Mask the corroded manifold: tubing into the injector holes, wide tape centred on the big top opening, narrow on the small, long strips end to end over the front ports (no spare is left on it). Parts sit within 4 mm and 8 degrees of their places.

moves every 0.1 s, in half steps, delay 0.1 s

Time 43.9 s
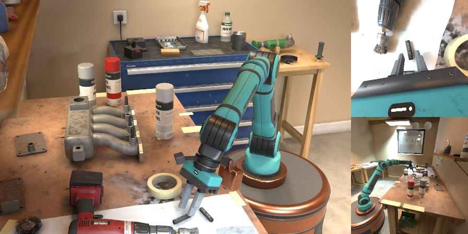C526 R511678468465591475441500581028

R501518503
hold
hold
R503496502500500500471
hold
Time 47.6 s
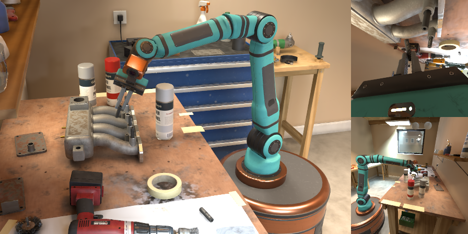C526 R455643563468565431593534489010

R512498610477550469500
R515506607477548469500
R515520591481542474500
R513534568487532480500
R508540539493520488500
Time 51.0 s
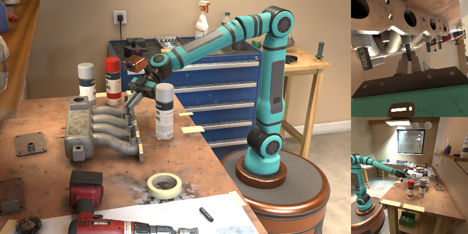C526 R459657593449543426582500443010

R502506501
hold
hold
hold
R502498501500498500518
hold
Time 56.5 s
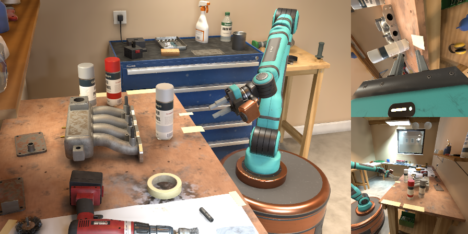C526 R538666605412542479541591510031

R494532498
R489550498
R485556497
R483552496
R479542496
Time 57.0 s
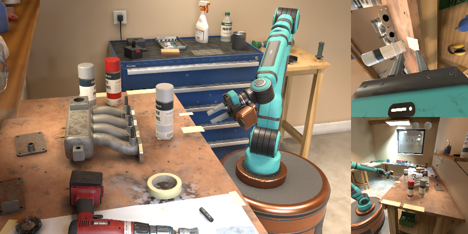C526 R537674605412542479541591509031

R477528495
R477520495
R480514494
R483510496
hold
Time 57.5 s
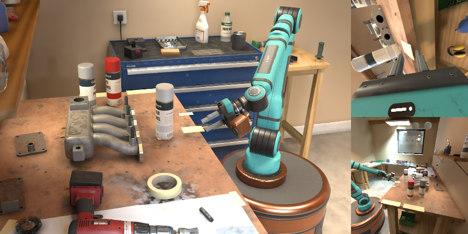C526 R531681603412542479541591509031

R496500500
hold
R502498501502498501469
hold
R502498501500500500500
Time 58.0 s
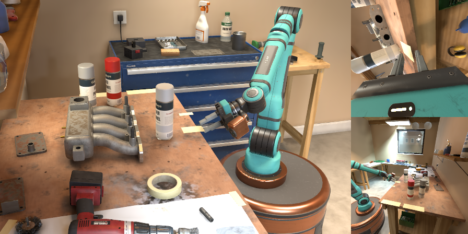C526 R530682603412542479541591510019

R498498499
hold
hold
R496486500
R492474497
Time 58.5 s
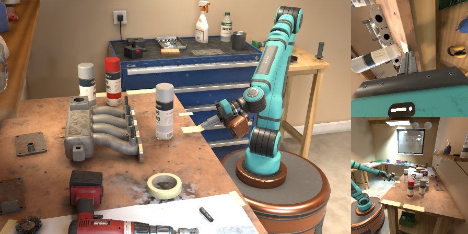C526 R530681603412542478541591510000

R486460496
R482456495
R480448494
R479440496
R473440497
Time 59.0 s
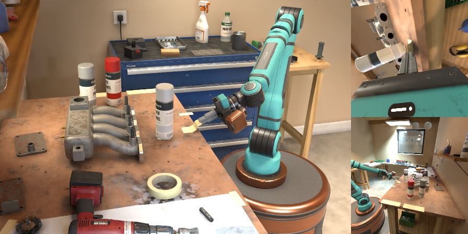C526 R527674602412543478541591510001

R470442502500502500500
R466444509500504500500
R459444516499506497500
R448440526500508496500
R436434533500508493500
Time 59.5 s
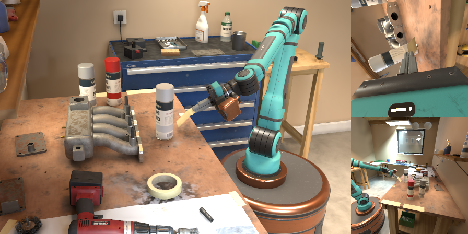C526 R520663602412543480542590509000

R420426532498508492500
R409422527495508490500
R400420512493506488500
R393420500493502488500
R389426488494500491500
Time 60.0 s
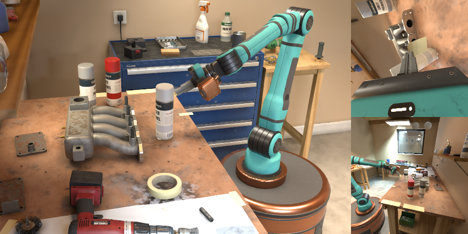C526 R501646609415550484550587505000

R387432484493498493500
R382442484494498494500
R378450486499498494500
R373462487502500497500
R371468486506500499500
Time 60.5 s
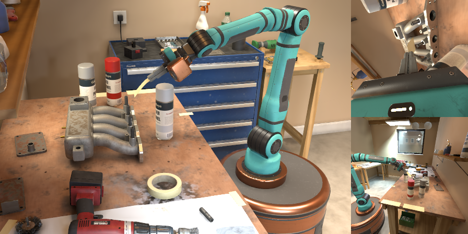C526 R475632605419555481556583502000

R370474488507500497500
R370478488507498497500
R369482490508498498500
R367486488508498498500
R369490490508498498500
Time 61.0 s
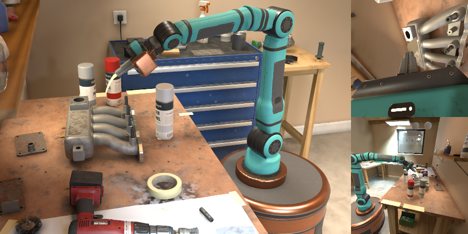C526 R445627602421559483559581506000

R369498490507498497500
R379508492505498496500
R392516490503500495500
R416518494503500495500
R441514495503500495500
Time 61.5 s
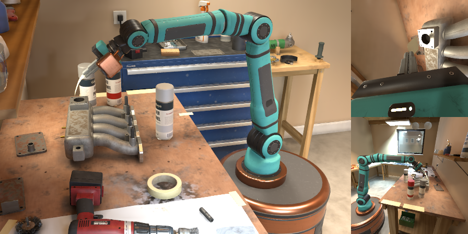C526 R417628599423562485561578511000

R469506499
hold
hold
hold
R501498503
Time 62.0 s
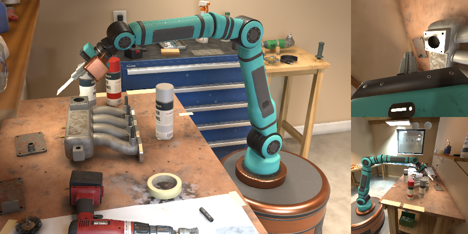C526 R409630598425564486563576512000

hold
hold
hold
R501496506
hold
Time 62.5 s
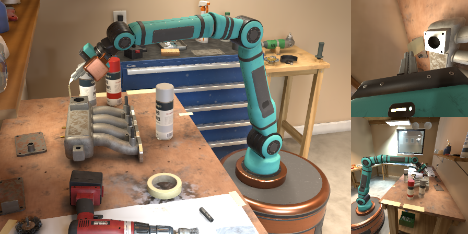C526 R409630598425564486563577512000

hold
hold
hold
hold
hold
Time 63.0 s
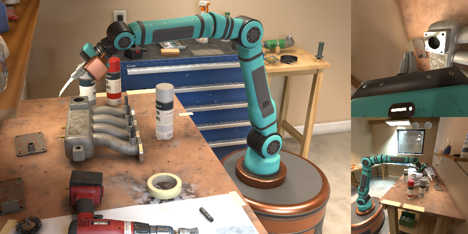C526 R409630598425564486563577512000

R506514502
R511532502
R523542505
R535536508
R546532510
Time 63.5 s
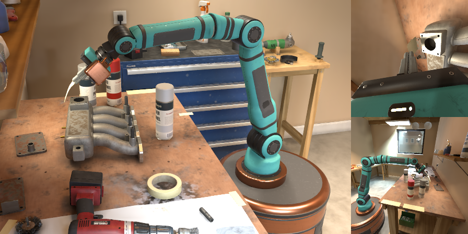C526 R409634598425564486563576512000

R546532510
R538534508
R531532508
R523530505498500499500
R518528505
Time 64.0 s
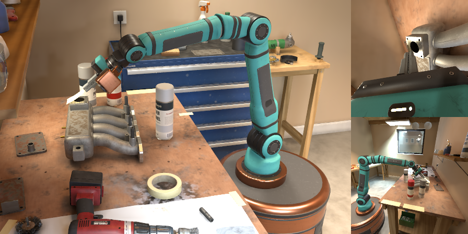C526 R419643600425564486563577512000

R514526504
R509524504
R508516503
R503506502
hold
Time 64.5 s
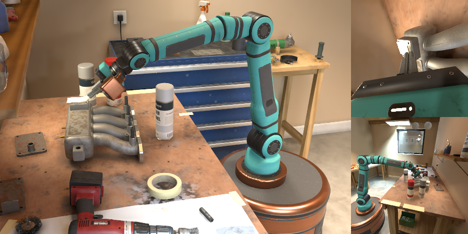C526 R421649600425564486563577512000

hold
R502498501500500500510
R502498501500500500506
hold
hold
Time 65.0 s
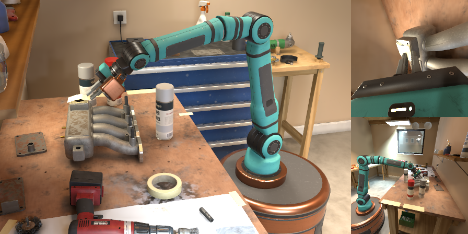C526 R421650600425564486563576512010

R501498503499500502507
hold
hold
hold
hold
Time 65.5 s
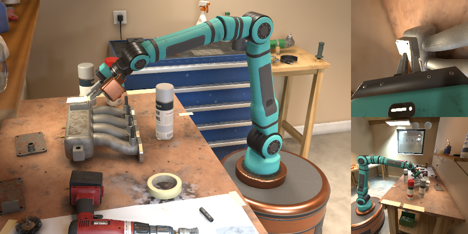C526 R421650600424564485563577512009

hold
R503498502500500500503
R502502501
R501508503
R499512502
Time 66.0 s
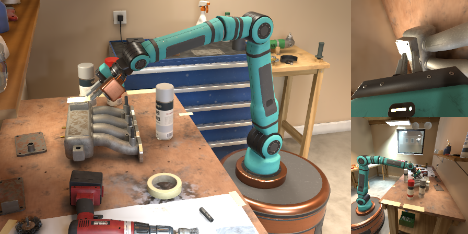C526 R421650600425564485563577512012

R499512502
R499510502
R499510502500498500500
hold
R499502502
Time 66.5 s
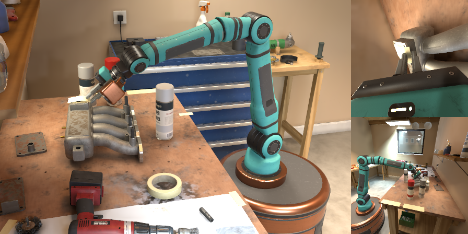C526 R421653600425564486563577512012

hold
hold
R505492503
R512484503
R529470507
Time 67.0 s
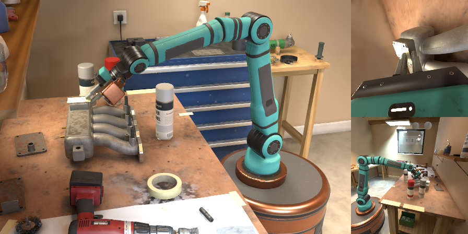C526 R420653600425564485563577512013

R549458512498502499500
R574452526494502498500
R592454538489502495523
R605458548484502495500
R610464554481502493500
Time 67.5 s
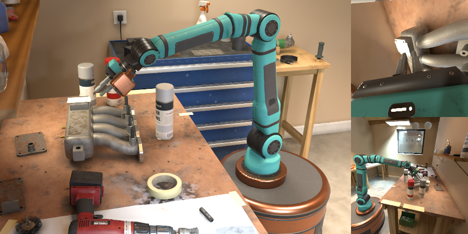C526 R432646604425564484564577509022

R614470556481504493500
R616474556481504493500
R617484554484502495500
R617494554488502497500
R618508550494500498500
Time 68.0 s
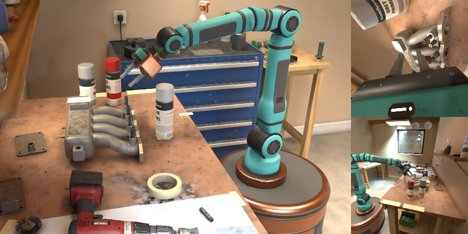C526 R457640616428565476567574497035

R617520544499500502500
R617534540505498503500
R614542537508498505500
R613550535510496506500
R613552532512496508500
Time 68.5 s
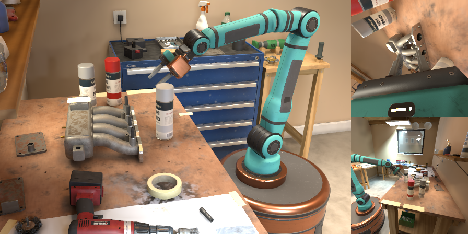C526 R483645626427563475566575497035

R613554532512496508500
R613554532512496508500
R611556531512494508500
R609556530512494508500
R603554528510494506500
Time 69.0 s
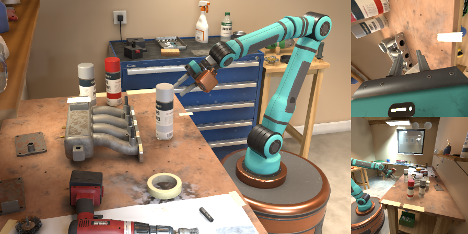C526 R507657633423560478560579506035

R594548527508494505500
R575538520507494504500
R553526513505496503500
R529516507
hold
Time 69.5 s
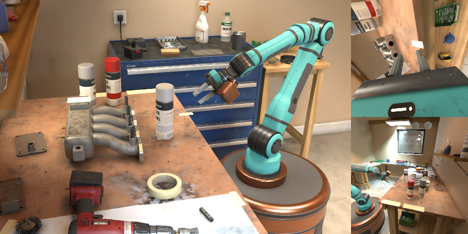C526 R527667639421558479556582514035

hold
hold
hold
R501498498
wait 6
R500500496
hold
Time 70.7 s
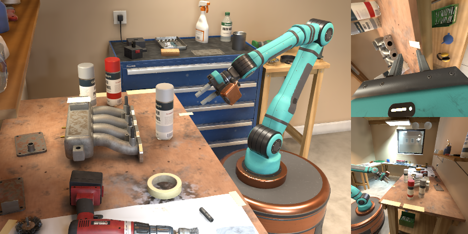C526 R528668639421558479556582515035

hold
hold
R495518497500498500500
R487536494
R481550493502498501500
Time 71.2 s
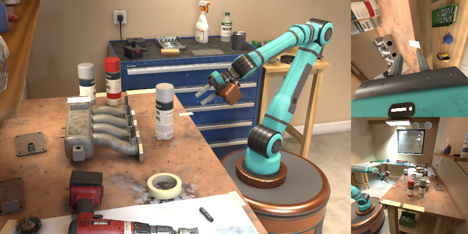C526 R528669639421558479556582515035

R477548492
R477540492
R475530494
R478520493
R482516495
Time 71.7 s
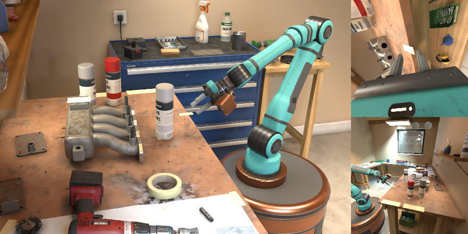C526 R523679637421557478555582516035

R489510495
hold
R500498500
R502498501500500500464
hold
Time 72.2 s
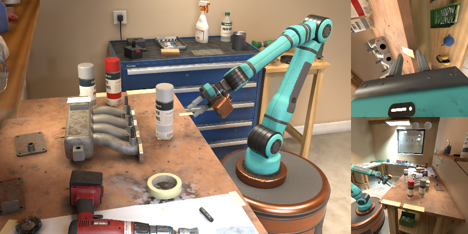C526 R520681636421558478555582516035

hold
hold
hold
hold
R498486499
R494472498
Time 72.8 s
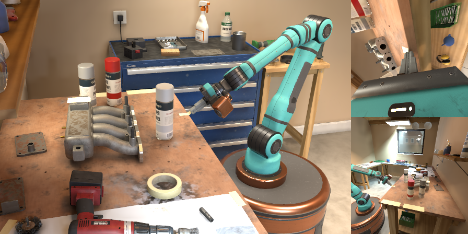C526 R520681637421557478555582516000

R489456495
R484450495
R480446490
R475444484
R463440472499500497500
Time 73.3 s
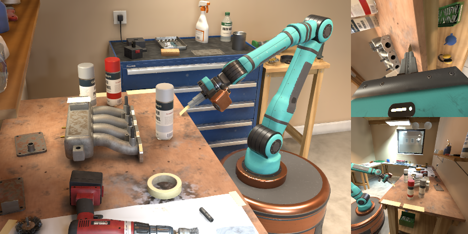C526 R518673636421558478555582516000

R452436460499500494500
R439428444498502492500
R429426433500502488500
R423424424500500488500
R419426422500500486500
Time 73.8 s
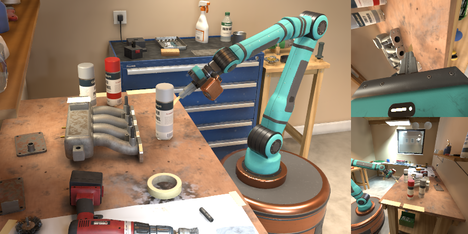C526 R507658626424561479560579515000

R419428422498498484500
R418430424498498484500
R417432423497498486500
R415434422499498487500
R414440419500498486500
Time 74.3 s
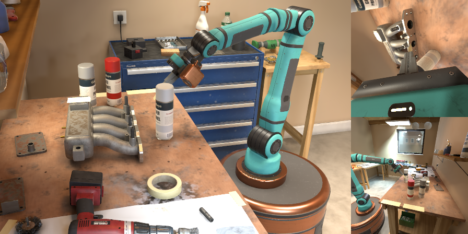C526 R488643609432570478569571515000

R414448416500498486500
R414460409499498490500
R416472401500498493500
R421486394501500498500
R423498391
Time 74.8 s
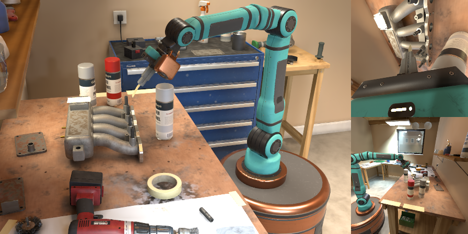C526 R469632588440577477575564516000

R425504390501502503500
R425508390500502504500
R424510392501502506500
R425514390501502506500
R426518393501504506500
